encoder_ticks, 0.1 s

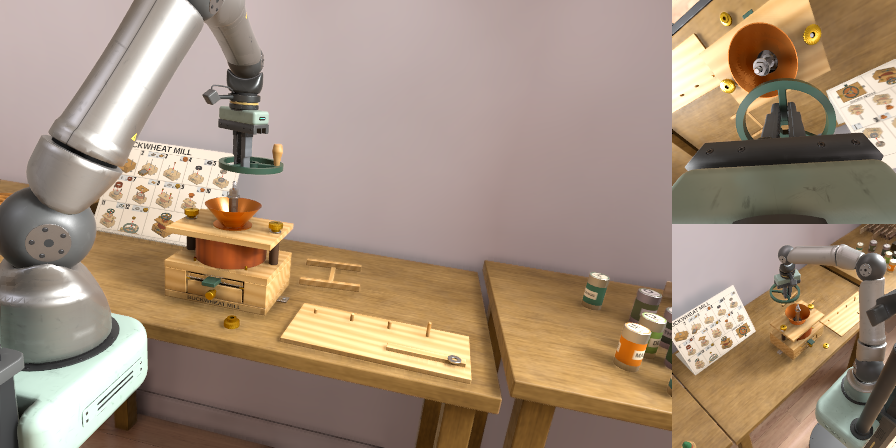R joints 46 26 52 94 -22 71 34, 540 -69 287, 0 -1 -100, 41 91 -1, 10. Torso joints 517. Base. Camera -475 -470 499, 94 16 -30, 20 -98 10
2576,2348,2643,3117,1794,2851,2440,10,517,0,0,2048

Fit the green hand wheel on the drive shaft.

2654,2248,2670,3221,1866,2814,2438,0,517,0,0,2048
